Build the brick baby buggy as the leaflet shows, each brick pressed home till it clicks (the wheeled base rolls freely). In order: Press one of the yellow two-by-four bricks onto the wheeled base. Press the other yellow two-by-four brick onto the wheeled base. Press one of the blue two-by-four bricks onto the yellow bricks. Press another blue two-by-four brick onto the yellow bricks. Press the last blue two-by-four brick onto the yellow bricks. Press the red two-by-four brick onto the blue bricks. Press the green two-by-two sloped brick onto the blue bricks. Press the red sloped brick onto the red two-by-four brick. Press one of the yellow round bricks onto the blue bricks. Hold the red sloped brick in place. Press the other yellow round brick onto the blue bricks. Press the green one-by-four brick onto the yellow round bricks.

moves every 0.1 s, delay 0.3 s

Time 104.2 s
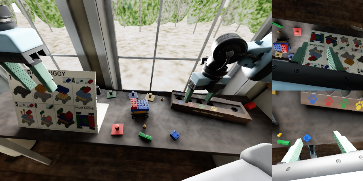C542 R565581324500600500600500510081e632534285 L442543299500600500401500515051e387512250

B529538482
B530538482
B530538481
B531539481
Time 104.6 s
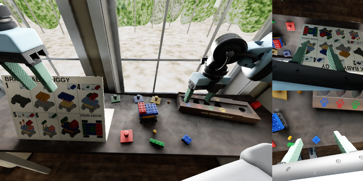C542 R565581324500600500600500510081e632534285 L442543299500600500401500515051e387512251

B531539481
B531539481
B530539481
B529538482
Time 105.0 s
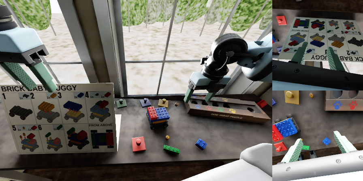C542 R565581324500600500600500510081e632534285 L442544299500600500401500515051e387512250

B529538482
B529537482
B529536482
B527535483
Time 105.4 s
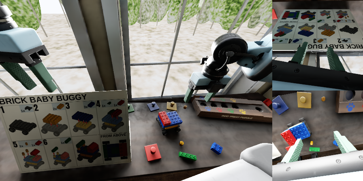C542 R565581324500600500600500510081e632534285 L442544299500600500401500515051e387512250

B526533484
B525532485
B523530485
B522528486
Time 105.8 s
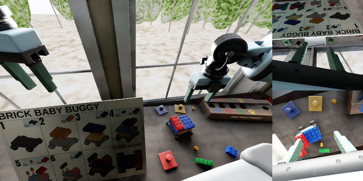C542 R565581324500600500600500510081e632534285 L442544299500600500401500515051e387512250

B520526487
B518524489
B516522490
B515519491
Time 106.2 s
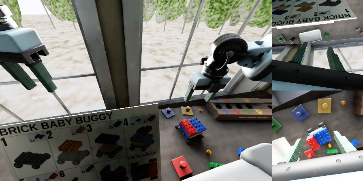C542 R565581324500600500600500510081e632534285 L442544299500600500401500515051e387512250

B513516492
B511514493
B509512494
B506509496
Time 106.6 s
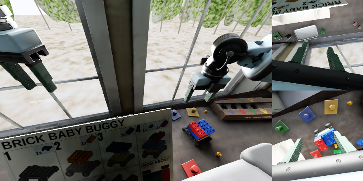C542 R565581324500600500600500510081e632534285 L442544299500600500401500515051e387512251

B504506498
hold
hold
hold
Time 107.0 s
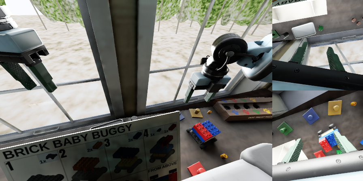C542 R565581324500600500600500510081e632534285 L442544299500600500401500515051e387512250

hold
hold
L499502500
L498512501
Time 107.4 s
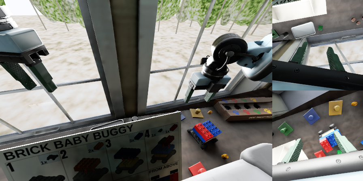C542 R565581324500600500600500510081e632534285 L442544299500600500401500515051e387512250

L497526502
L494543503
L493557503e487525498
L493563503e488526498
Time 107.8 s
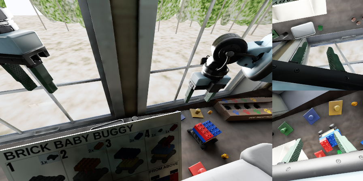C542 R565581324500600500600500510081e632534285 L442546300500600500401500515051e386513250

L494564503e490529500
L495565502e492531501
L496565502500499500500e494529502
L497563501e496530502
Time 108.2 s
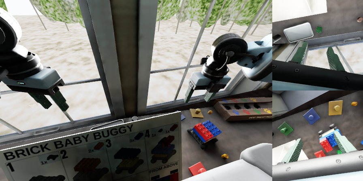C542 R565581324500600500600500510081e632534285 L439568301500600500401500515051e382524250

L498558501e499526503
L500547500
L501531500
L500518499
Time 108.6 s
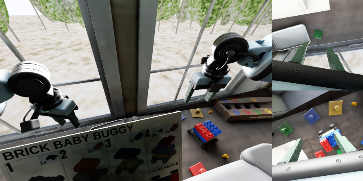C542 R565580324500600500600500510081e632534285 L438595301500600500401500514051e379536251

hold
hold
L500500500
L500501500500500500496
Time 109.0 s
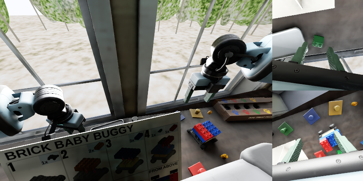C542 R565582324500600500600500510081e632534285 L438612302500600500401500514051e379544252

L500507500
L499513500
L499519500
L500521500
L500517499
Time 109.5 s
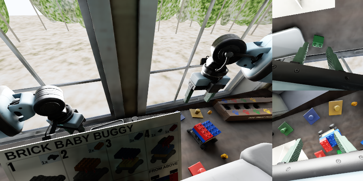C542 R565581324500600500600500510081e632534285 L437613302500600500401500514047e379545252

L500511500500500500460
L500506500500500500460
L500503500500500500460
hold
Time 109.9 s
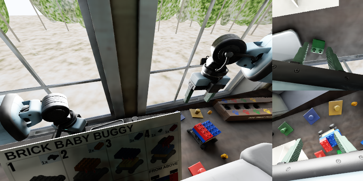C542 R565581324500600500600500510081e632534285 L437621302500600500401500514047e380549253

hold
L500489500
L500475500
L500457500500499500500e497477497
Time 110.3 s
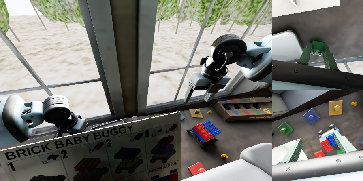C542 R565581324500600500600500510081e632534285 L437623302500600500401500514031e380550253

L500445499500497500500e498470496
L500438499500491500500e498471495
L501436498499486500500e500471496
L502439495499485500500e503470496
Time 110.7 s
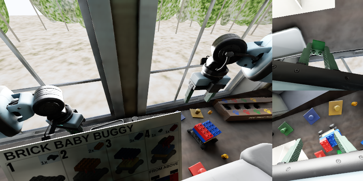C542 R565581324500600500600500510081e632534285 L437609301500600500401500513031e379544252

L502435495500484500500
L502439491499484500500
L503437490500484500500e505469493
L503441488500485500500e506470493
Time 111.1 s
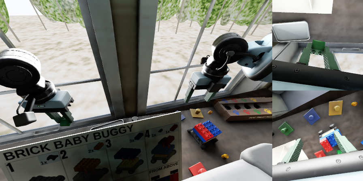C542 R565581324500600500600500510081e632533285 L438581300500600500400500493031e379530249

L503443488500487500500e507472493
L502457490499492500500e506480495
L502470494e506485497
L501485497500499500500
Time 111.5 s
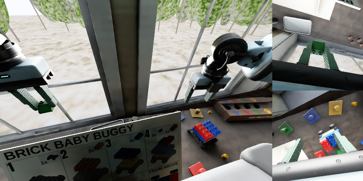C542 R565581324500600500600500510081e632534285 L439555295500600501405501470031e381518246

hold
hold
hold
hold
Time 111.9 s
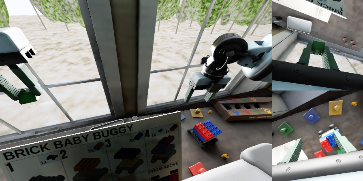C542 R565581324500600500600500510081e632534285 L440543293500600500406500465031e383511245

hold
B499498501
B498495502
B496492504
B494489506
B493486507
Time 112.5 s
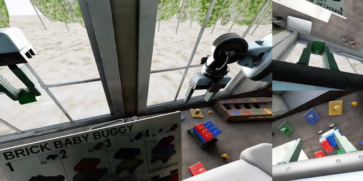C542 R565581324500600500600500510081e632534285 L440543293500600500406501465031e383511245

B492483508
B491480510
B489477512
B488475513
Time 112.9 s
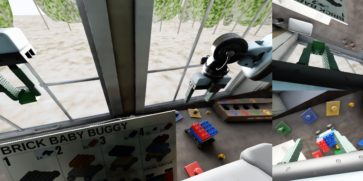C542 R565581324500600500600500510081e632534285 L439543293500600500406501465031e382511245

B486473514
B486471515
B485468516
B484466518
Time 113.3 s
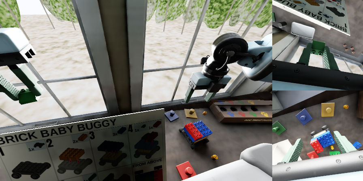C542 R565581324500600500600500510081e631534285 L439543293500600500406501465031e382511246

B483464519
B482463519
B482462519
B482461520
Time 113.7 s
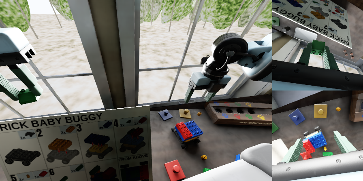C542 R565581324500600500600500510081e631534284 L439543293500600500406500465031e381511246

B482461520
B481461520
B481460520
B481460520
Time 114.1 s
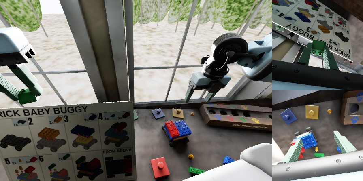C542 R565581324500600500600500510081e630534285 L439543293500600500406500465031e381511246

B482461520
B482462520
B482463519
B483464518
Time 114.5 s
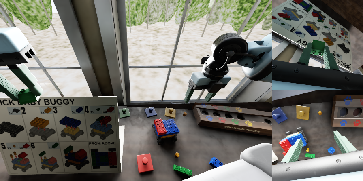C542 R565581324500600500600500510081e630534285 L439543293500600500406500465031e381511246

B483465518
B484467517
B485469516
B486471515
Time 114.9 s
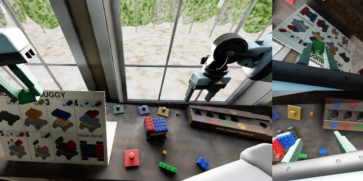C542 R565581324500600500600500510081e631534285 L439543293500600500406500465031e381511246

B487473514
B489476512
B490478511
B491481510
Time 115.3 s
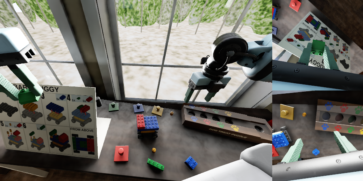C542 R565581324500600500600500510081e631534285 L439543293500600500406500465031e382511246

B492484509
B493487507
B495490505
B497494503
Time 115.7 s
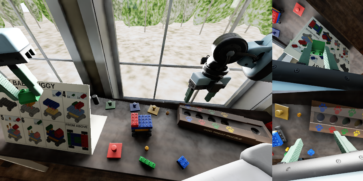C542 R565581324500600500600500510081e631534285 L439543293500600500406500465031e382511245

B498497502
hold
hold
hold
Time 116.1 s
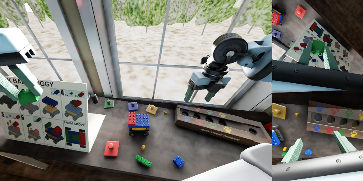C542 R565581324500600500600500510081e632534285 L439543293500600500406500465031e383511245

hold
R512503499500502500500 L509507503500499500500
R524507498500506500500 L519514506500496500500
R534510498500515500500 L532523511500487500500
R539511498500524500500 L542530514500479500500e524498526
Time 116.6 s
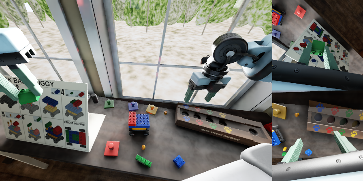C542 R565581324500600500600500510081e632534285 L439543293500600500406500465031e383511244

R538510498500529500500 L546535516500474500500e529497528
R535510498500529499500 L547535516500472500500e532500529
R533509498500529499500 L547535516500471499500e535504530
R533509498499530500500 L547536516500471499500e538505529
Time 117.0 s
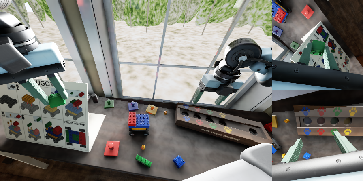C542 R579584323500600500599500488081e639539276 L452553297500600500414500449031e390511253

R534509498500530500500 L548535517501471500500e541505527
R534510498500529499500 L548535517501471500500e543508525
R534509498500529499500 L548536516500471499500e545511523
R533509498500529499500 L547536516500471499500e545513520
